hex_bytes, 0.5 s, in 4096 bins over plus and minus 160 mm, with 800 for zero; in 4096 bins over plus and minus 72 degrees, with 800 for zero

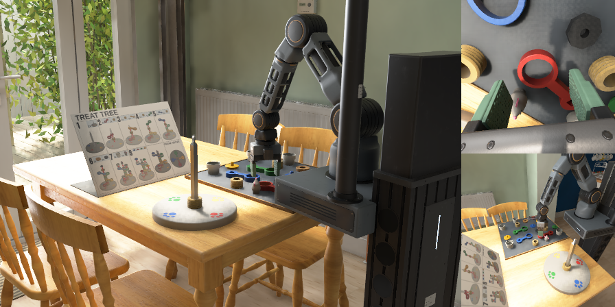R 121 523 1736, 0 100 0, 98 0 19, 72. Base. Camera 592, 0 25 97, 100 0 0

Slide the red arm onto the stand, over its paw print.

7FD7FB99C8008008003B6800800800
